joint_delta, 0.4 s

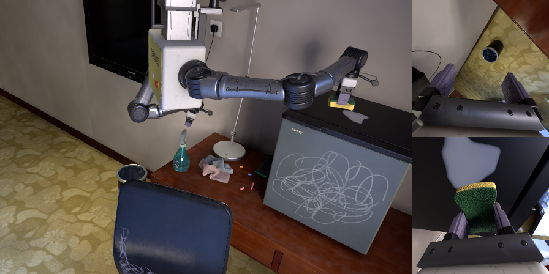R joints 104 50 -90 73 -85 103 -123, 600 -398 1352, 0 0 -100, -54 -84 0, 48. L joints -32 -2 -2 133 146 98 144, 197 309 933, 2 52 -85, -51 -73 -46, 94. Torso joints 528. Base. Camera -381 -1369 1867, 33 79 -51, 94 -33 8

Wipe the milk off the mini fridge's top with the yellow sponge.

R499502500504500499502497 L499501501500499500500500 B539445611
